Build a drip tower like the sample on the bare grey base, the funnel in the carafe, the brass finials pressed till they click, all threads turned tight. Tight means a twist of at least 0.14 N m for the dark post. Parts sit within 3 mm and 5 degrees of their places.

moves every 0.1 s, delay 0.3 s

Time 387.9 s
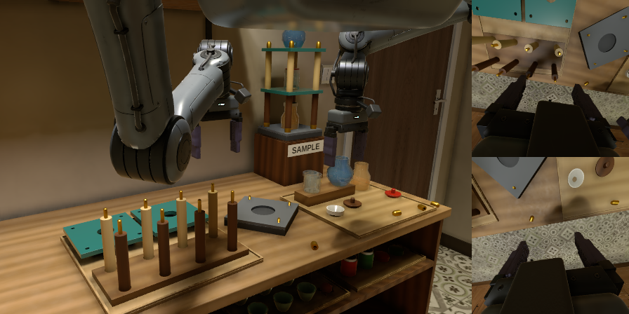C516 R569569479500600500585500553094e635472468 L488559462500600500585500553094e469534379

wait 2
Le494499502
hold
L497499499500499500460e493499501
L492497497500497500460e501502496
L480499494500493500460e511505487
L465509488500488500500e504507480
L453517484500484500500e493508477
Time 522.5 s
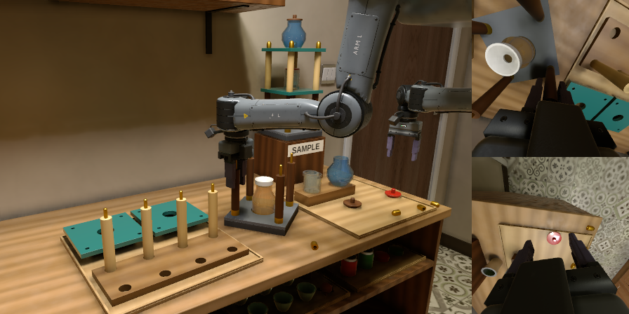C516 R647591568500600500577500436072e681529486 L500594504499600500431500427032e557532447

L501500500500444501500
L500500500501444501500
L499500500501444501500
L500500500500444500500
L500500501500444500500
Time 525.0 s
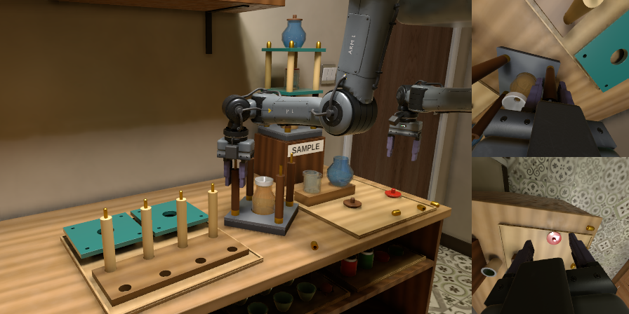C516 R647591568500600500577500436072e681529486 L500593504499600500401499510032e558532449

L500500500500443500500e500500499
L500500500500448501468e500500500
L500500500500468501500
L500500500501489500500
L500500500
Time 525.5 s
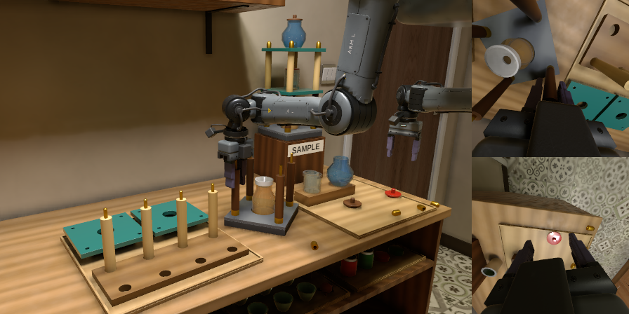C516 R647591568500600500577500436072e681529486 L500594504499600500443499418032e558532449

L500500500500500500500
hold
hold
hold
L500500500499524500500
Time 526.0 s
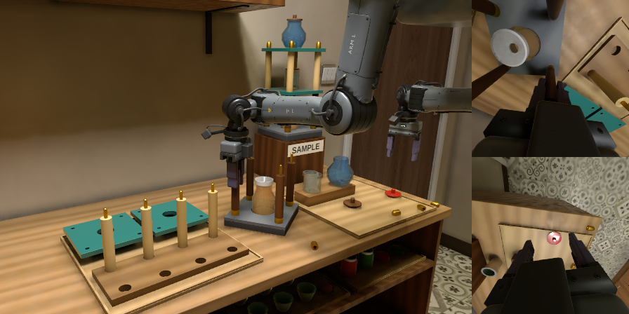C516 R647591568500600500577500436072e680529486 L500594504499600500451500413023e559532450

L500500500499548500500
L500500500499556500500
L499500499499557500500
L499500500499557501500
L499500500499557501500
L499500500498557501500
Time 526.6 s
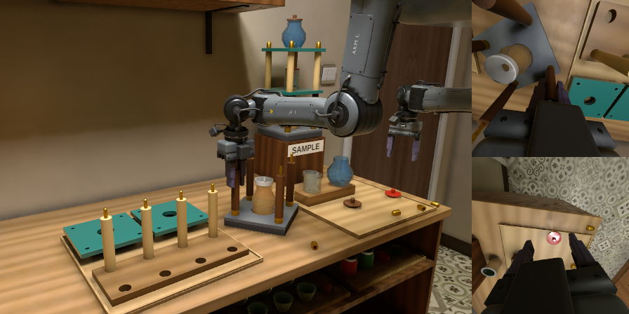C516 R647591568500600500577500436072e680529486 L500594504500600501407500463023e562532445

L499500500499557501500
L499500500499557501500
L499500500499556501500
L499500500499556501500
L499500500499556501500
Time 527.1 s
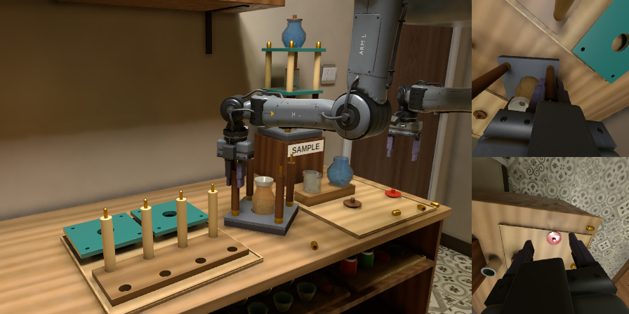C516 R647591568500600500577500436072e680529486 L500594504500600500425500566023e564532442

L499500500500556501500
L499500500500556501500
L499500501499556501500
L499500501500556501500
L499500501500556501500
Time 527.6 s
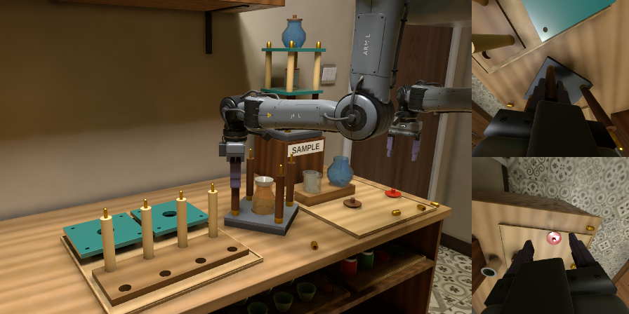C516 R647591568500600500577500436072e680529486 L500594504500600500523500597023e565532442

L499500501500556501500
L499500501500556501500
L500500501500556501500e489500504
L500500500500556501500
L500500500500556501500
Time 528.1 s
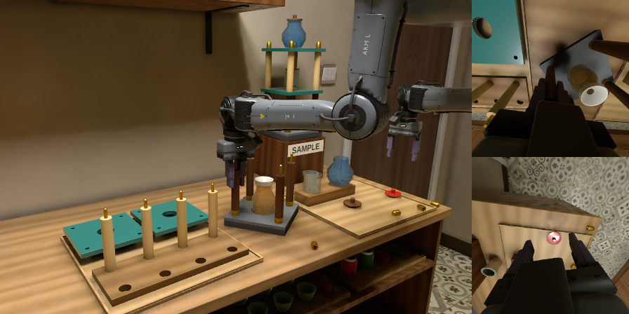C516 R647591568500600500577500436072e680529486 L500594504500600500599500513023e563532443

L500500500500556501500
L500500500500556501500
L500500500500556501500e493500500
L500500500500556501500e499500497
L500500500500557501500e499500497
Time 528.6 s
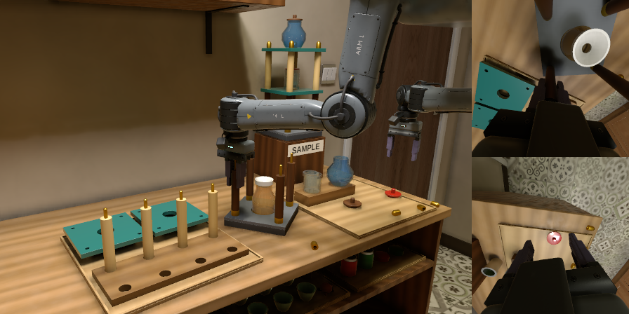C516 R647591568500600500577500436072e681529486 L500594504500600500567500425023e556532447

L500500500500557500500e500500497
L500500500499557500500e500500497
L500500500499552500510e500500498
L500500499500532500509
L500500500500511500500
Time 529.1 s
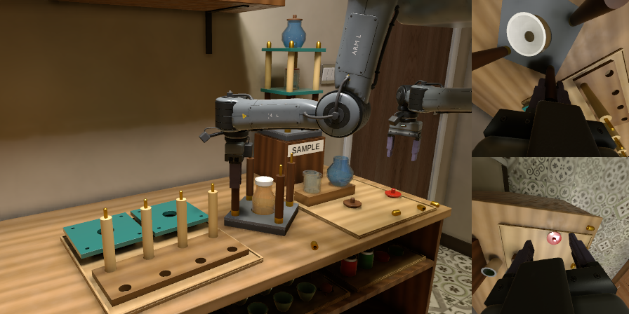C516 R647591568500600500577500436072e681529486 L500594504499600500465500406023e556531447

L500500500499502501500
hold
hold
hold
hold
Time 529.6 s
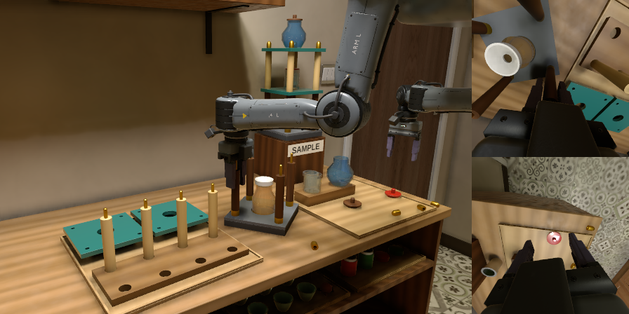C516 R647591568500600500577500436072e680529486 L500594504499600500431499427032e556531446

L500500500501476500500
L500500500501452500500
L500500500500444500500
L500500500500443500500
L500500501501444500500
L500500500501444500500
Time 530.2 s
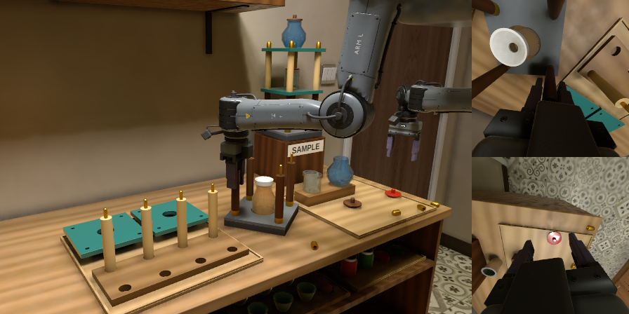C516 R647591568500600500577500436072e680529486 L500594504499600500472500404032e559532445

L500500500500444501500
L500500500500444501500
L499500500500444500500
L499500500501444500500
L500500501501444501500
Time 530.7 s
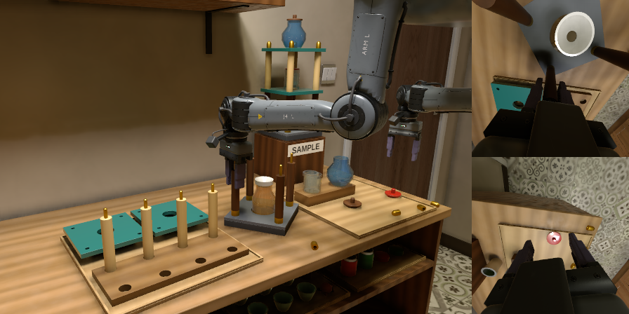C516 R647591568500600500577500436072e680529486 L500594505499600500572500431032e564532442

L500500500500444500500
L500500499500444500500
L499500500500444500500
L500500499500443500500
L500500500500444500500
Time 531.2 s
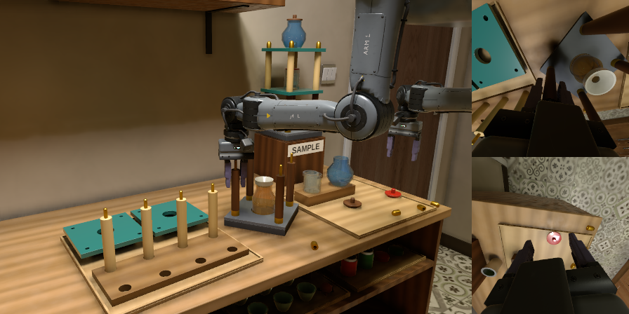C516 R647591568500600500577500436072e681529486 L500594505499600500595501531032e565532441

L500500500501444500500
L500500500501444501500
L500500500500444500500
L500500500500444500500
L500500500500444500500
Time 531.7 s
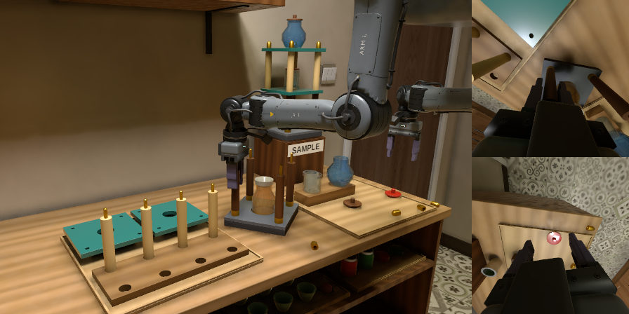C516 R647591568500600500577500436072e680529486 L500594504499600500516500599032e564532442

L500500500500444500500
L500499500500443500500
L500500500500444500500
L500500500500444500500e496500507
L500500500500444500500e499501501
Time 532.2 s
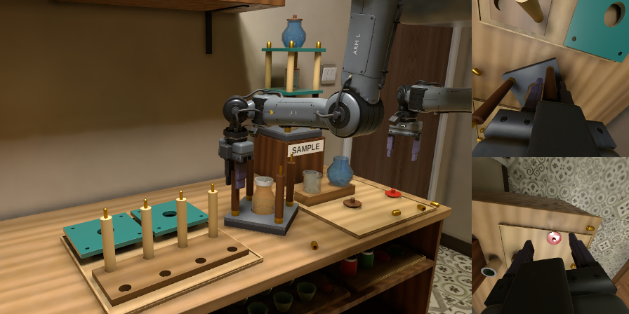C516 R647591568500600500577500436072e681529486 L500594504499600500420499560032e560532447

L500500499500444500500e500501499
L500500500500444500500e500501500
L501500500500443500500e500501500
L501500500500447500468e500500501
L500500500500468501500
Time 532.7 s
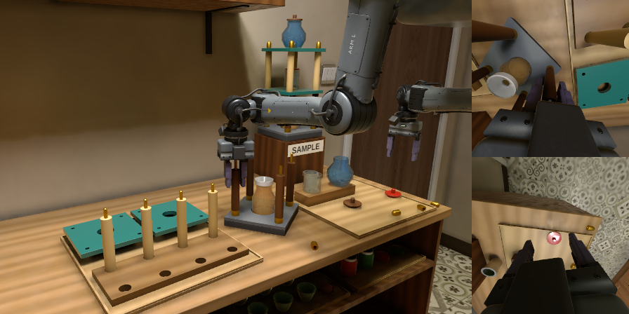C516 R647591568500600500577500436072e681529486 L500594504499600500415499448032e559532449

L499500500500489501500
L500500500
hold
hold
hold
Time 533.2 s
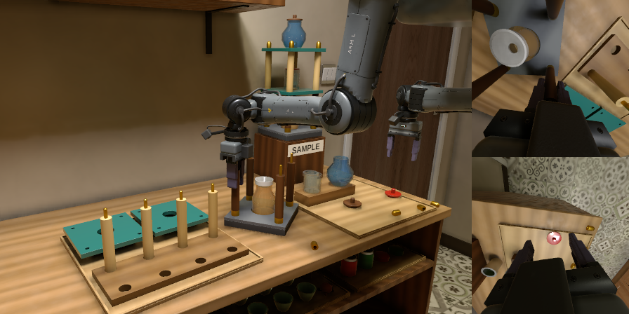C516 R647591568500600500577500436072e680529486 L500594504499600500452499413023e559531450

hold
L500500500500525500500
L500500500499549500500
L500500500499556500500
L500500499499556500500
L500500499498557500500
L499500499498557501500
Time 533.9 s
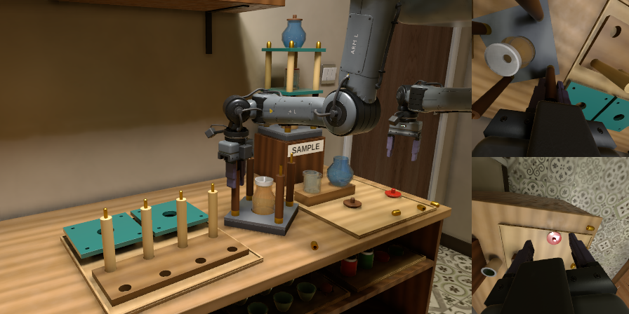C516 R647591568500600500577500436072e680529486 L500594504499600501417500444023e561532447

L499500499499557501500
L499500500499557501500
L499500500499557501500
L499500500499557501500
L499500500499557502500
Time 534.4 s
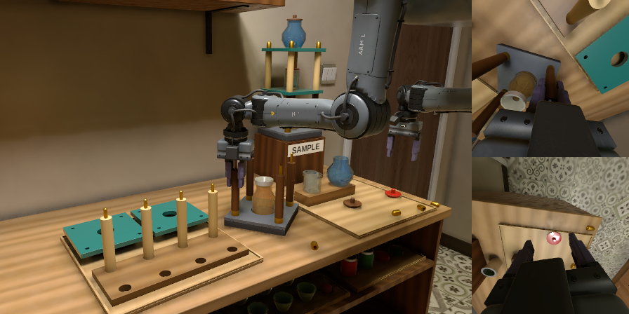C516 R647591568500600500577500436072e680529486 L500594504500600501412500547023e564532443

L499500500499556502500
L499500500499556501500
L499500500500556501500
L499500500500556501500
L499500501500557501500
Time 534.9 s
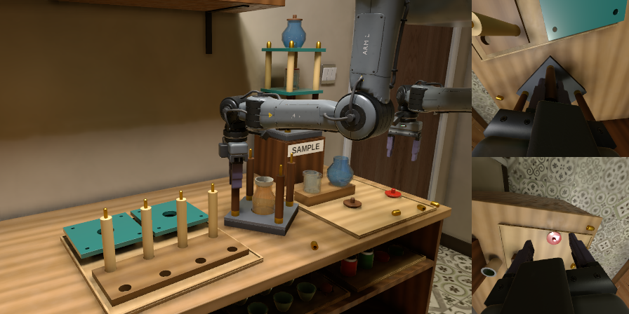C516 R647591568500600500577500436072e680529486 L500594504500600500502500600023e565532441

L499500501500556501500
L499500501500556501500
L499501501500556501500
L499501501500556501500e488500504
L500501501500556501500
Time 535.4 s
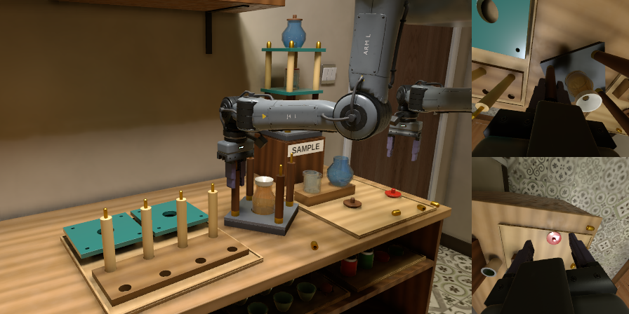C516 R647591568500600500577500436072e680529486 L500594504500600500589500545023e564532443

L500501501500556501500
L500501501500556501500
L500501500500556501500
L500501500500556501500e492500499
L500501500500556501500e498500497
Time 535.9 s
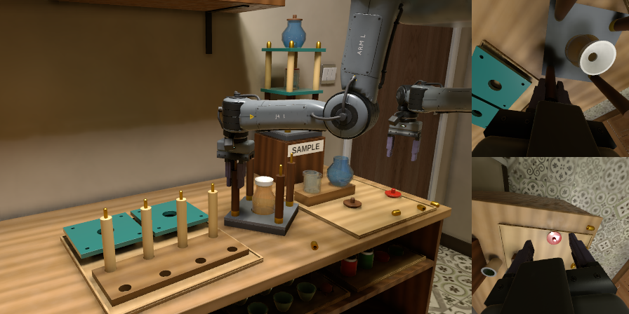C516 R647591568500600500577500436072e681529486 L500594504500600500581500442023e558532446

L500501500500557501500e500500495
L500501500500557501500e499499496
L500501500499557500500e498499497
L500500500499554500500e499499499
L500500499499534500500
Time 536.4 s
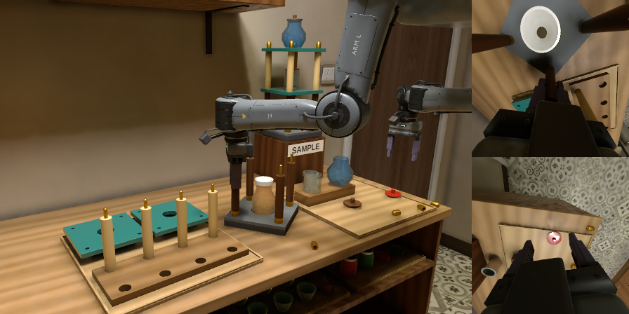C516 R647591568500600500577500436072e681530486 L500594504499600500487500401023e556532446

L500500499499513500500
hold
hold
L500500500499501500527
hold
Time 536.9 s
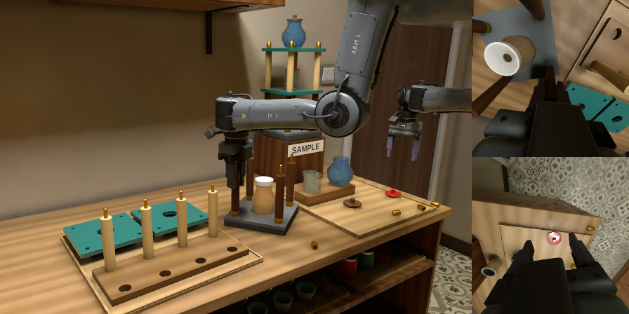C516 R647591568500600500577500436072e681529486 L500594504499600500432500427023e555532446

hold
hold
hold
L500500500500500500500
hold
hold
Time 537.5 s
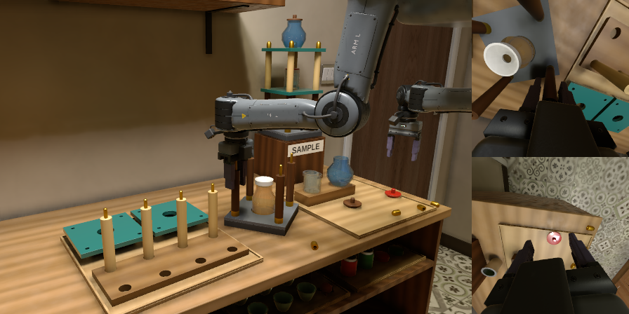C516 R647591568500600500577500436072e681529486 L500594504499600500431499427050e555532447

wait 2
R500498500 L500499500
R500493500e500493500 L500493500e501493499
R500485500e499484500 L500485500e500484498
R500478500e500479500 L500478500e501479500
R500474500e503479501 L499474500e505479506
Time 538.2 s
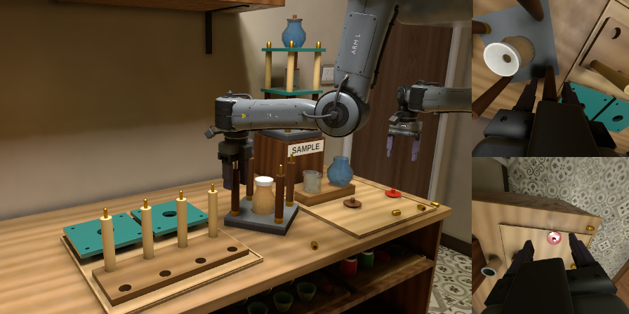C516 R647590568500600500577500436072e681528486 L500594504499600500432499427050e556531447

R500475500e503480501 L500475500e504480506
R500479500e500480500 L501479500e501480501
R500481499e499480500 L500480500e499480499
R500481500e499480500 L499480500e499480499
R500480501e500480500 L500480500e499480499
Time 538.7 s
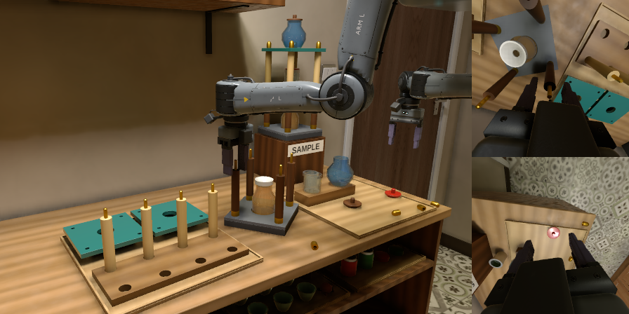C516 R647577568500600500577500436072e682517486 L500581504499600500432500427050e557519448

R500480500e500480500 L500480500e499480499
R500484500e498480499 L500483500e496480495
R500490500e496484499 L500490500e493483492
Le496493494
R500500500
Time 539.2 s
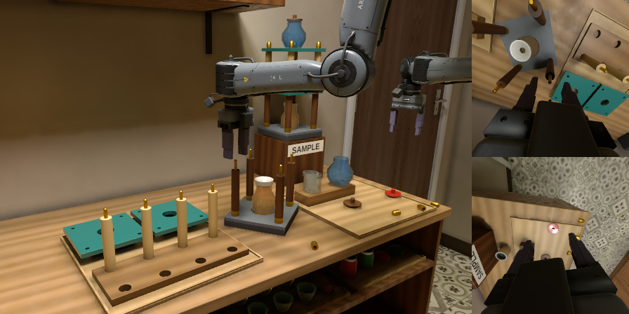C516 R647567568500600500577500436072e681505486 L500570504499600500432500427050e557508448

hold
hold
hold
B501502500
B503510500
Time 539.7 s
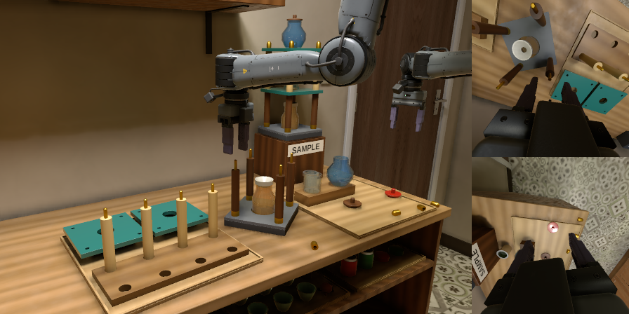C516 R647565568500600500577500436072e681503486 L500568504499600500432500427050e556506446

B507521500
B510531500
B513541500
B516549500
B519555500
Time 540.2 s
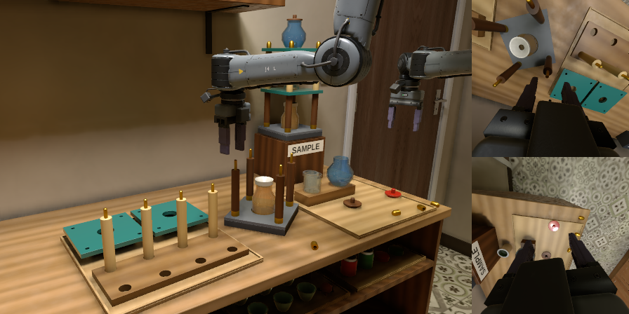C516 R641565567500600500577500436072e672503484 L494568503499600500432499427050e547506444

B520558500
B520560500
B520560500
B519557500
B518553500
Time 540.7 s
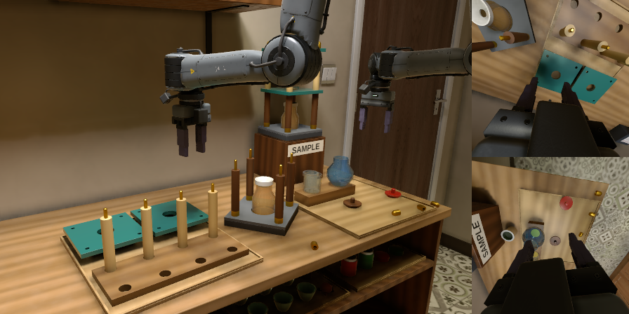C516 R611565560500600500577500436072e641503477 L464568496499600500432499427050e516506437

B515546500
B513538500
B509528500
B506517500
hold
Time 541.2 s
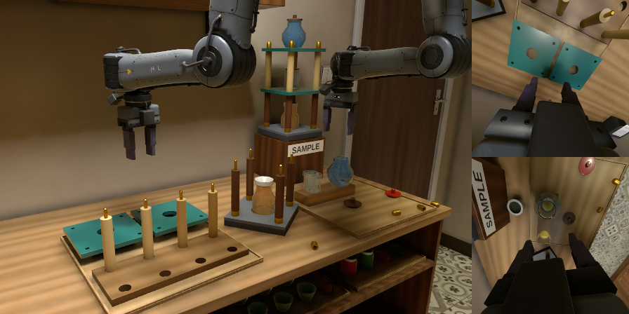C516 R578565552500600500577500436072e612503470 L432568488499600500432499427050e487506430

hold
hold
hold
hold
hold
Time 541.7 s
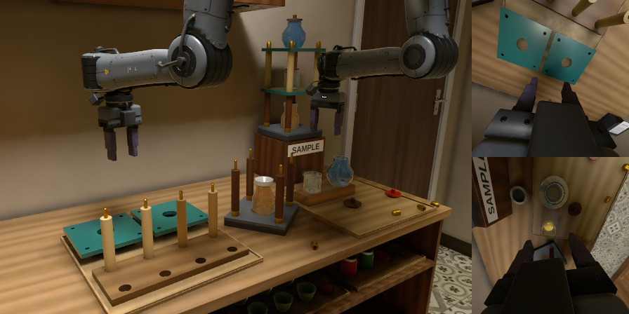C516 R575565551500600500577500436072e608503469 L428568487499600500432500427050e483506429

hold
L499503495500493500535
L498510489500484500500
L497525481500470500500
L496540475500457500500
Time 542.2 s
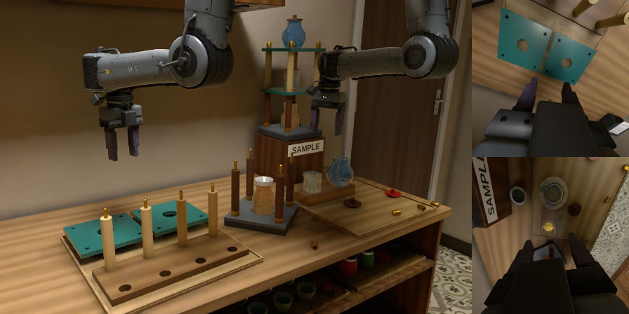C516 R574565551500600500577500436072e608503469 L428569486499600500435500424050e483506428

L495547472500450500500
L495547473501447500500e506499482
L495547473501448500500e510501493
L496546473500453500500e508501500
L497537479500467501500
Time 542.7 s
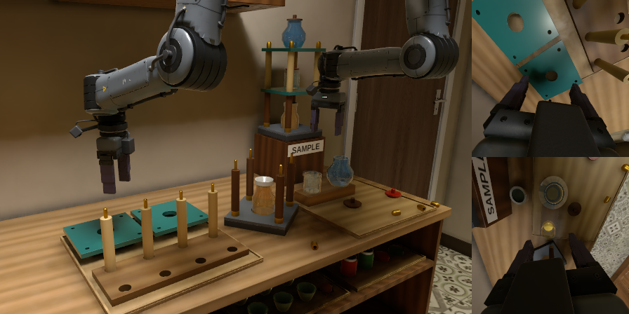C516 R574565551500600500577500436072e608503469 L425592472501600500519500402085e481505414

L498525489500482501500
L499513496500492501500
hold
L500500500500500500500
L500500500
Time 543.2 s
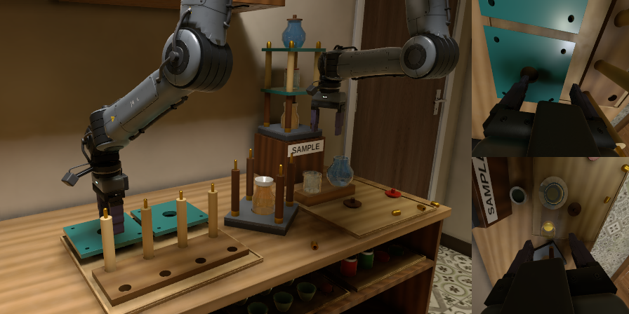C516 R574565551500600500577500436072e608503469 L423607464500600500558500419085e483505415

L500501500
L501507500
L501513499
L500517499
L500519500
L500516500
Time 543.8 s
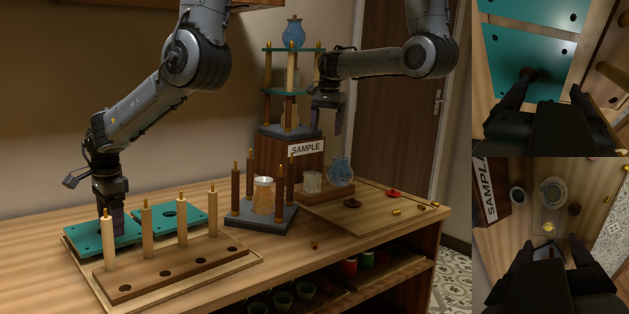C516 R574565551500600500577500436072e608503469 L424609464500600500559500419085e481505416

L500511500
hold
L500501500
L500500500500500500460
L500500500500500500460
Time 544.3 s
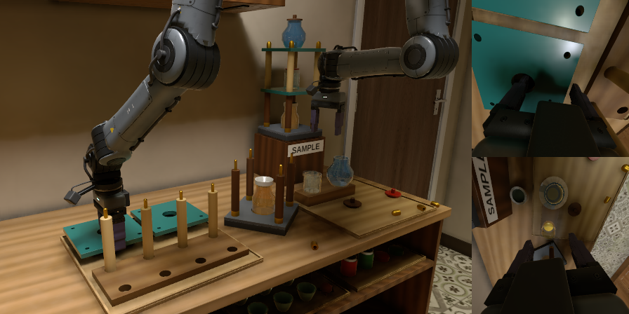C516 R574565551500600500577500436072e608503469 L424617464500600500558500419085e477505419

L500500500500500500460
hold
L500500500500500500460
L500500500500500500490
L500500500500500500490
L500500500500500500490
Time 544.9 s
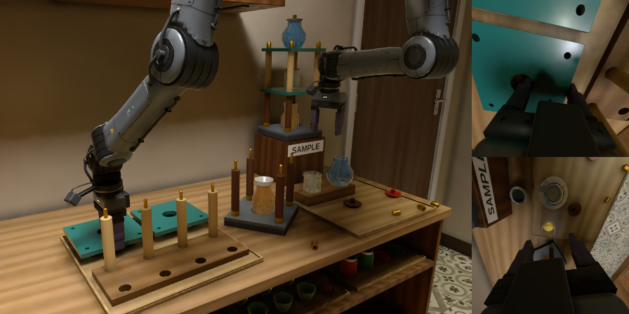C516 R574565551500600500577500436072e608503469 L424617464500600500558500419068e477505419

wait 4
L500489500
L500475501500499500500
L500459501500497500500
L500446501500495500500e530502489
L500439500500494500500e534502497
L504438502500494500500
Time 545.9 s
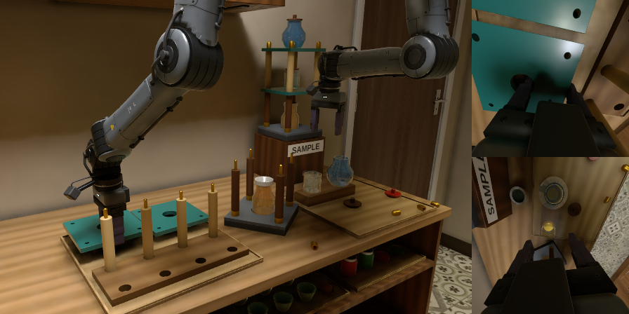C516 R574565551500600500577500436072e608503469 L424609464500600500559500420068e483505415

L515441507500493500500
L527448514500492500500
L541464521500492500500
L551479526500493499500
L556491529500493499500
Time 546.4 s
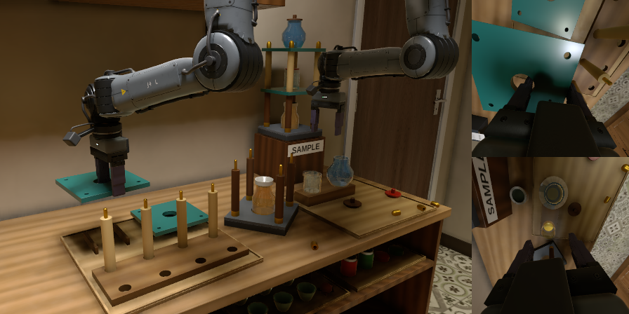C516 R574565551500600500577500436072e608503469 L428577466500600500569500428068e502506415

L557498530501492500500
L557500530501492500500
L557500530501492499500
L557500530501492499500
L558500529500492500500
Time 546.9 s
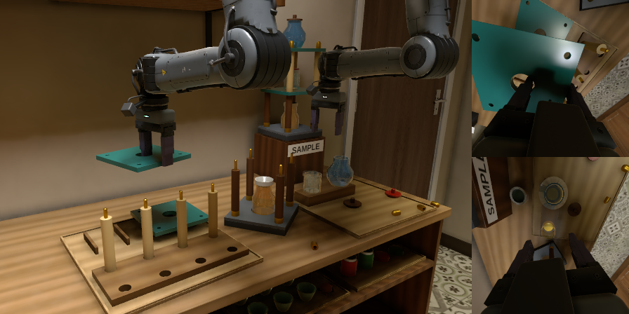C516 R574565551500600500577500436072e608503469 L461569482500600500580500440068e504503404

L557500529500493500500
L557500530501493500500
L557500530501493500500
L556499529500493500500
L555499529500494500500
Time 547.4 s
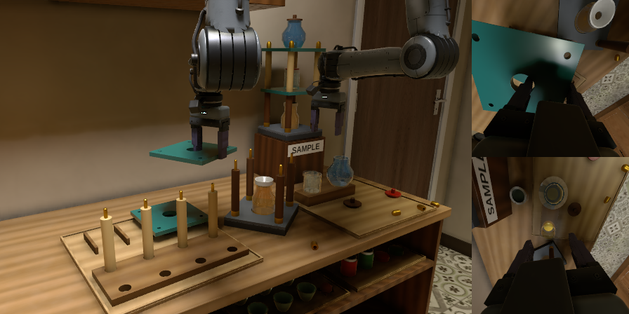C516 R574565551500600500577500436072e608503469 L489569496500600500587500451068e493505407

L551500527501495500500
L538503519501497500500
L523506512500498500500
L510504506
hold
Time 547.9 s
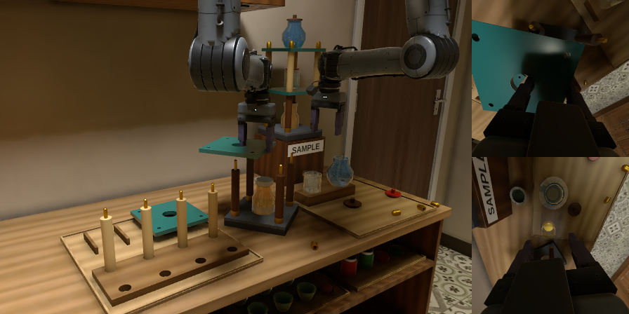C516 R574565551500600500577500436072e608503469 L519569511500600500593500462068e493506425

hold
hold
L508501496
L517503493
L521503491
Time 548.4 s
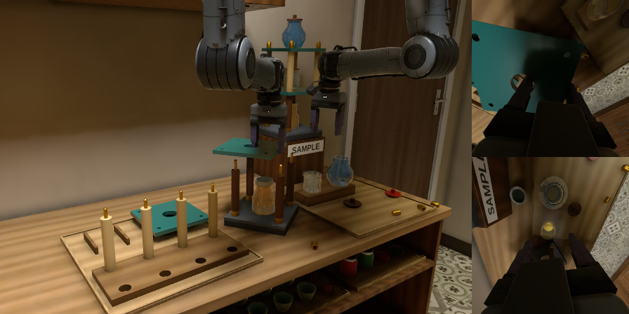C516 R574565551500600500577500436072e608503469 L524571513500600500593500463068e495506428

L519503493
L512504495
L506504498
L502505499
L500506500
